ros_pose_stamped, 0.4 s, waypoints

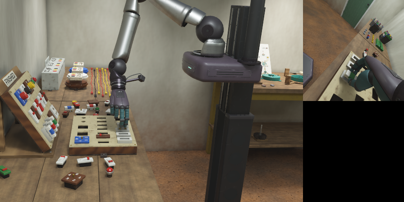R 418 77 79, 1 -1 -100, -5 100 -1, 15, tips 15 32 124, 24 62 125, 6 61 125, -10 43 56, -22 42 51. Base. Camera 549 1355 559, -18 -94 -28, -98 17 6
pose: {position: {x: 0.4178, y: 0.0765, z: 0.0788}, orientation: {x: -0.027, y: 1.000, z: -0.005, w: 0.003}}
gripper: {position: 0.0148}
thumb: {thumb_x: 0.0155, thumb_y: 0.0316, thumb_z: 0.1241}
index: {index_x: 0.0236, index_y: 0.0618, index_z: 0.1250}
middle: {middle_x: 0.0058, middle_y: 0.0609, middle_z: 0.1252}
ring: {ring_x: -0.0101, ring_y: 0.0432, ring_z: 0.0559}
little: {little_x: -0.0219, little_y: 0.0419, little_z: 0.0512}
base: {forward: 0.0000, left: 0.0000, turn_left: 0.000}

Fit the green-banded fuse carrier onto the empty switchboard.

pose: {position: {x: 0.4180, y: 0.0762, z: 0.0704}, orientation: {x: -0.026, y: 1.000, z: -0.006, w: 0.003}}
gripper: {position: 0.0000}
thumb: {thumb_x: 0.0195, thumb_y: 0.0716, thumb_z: 0.1031}
index: {index_x: 0.0207, index_y: 0.0412, index_z: 0.1160}
middle: {middle_x: 0.0048, middle_y: 0.0409, middle_z: 0.1142}
ring: {ring_x: -0.0102, ring_y: 0.0435, ring_z: 0.0557}
little: {little_x: -0.0214, little_y: 0.0415, little_z: 0.0516}
base: {forward: -0.0001, left: 0.0000, turn_left: 0.001}
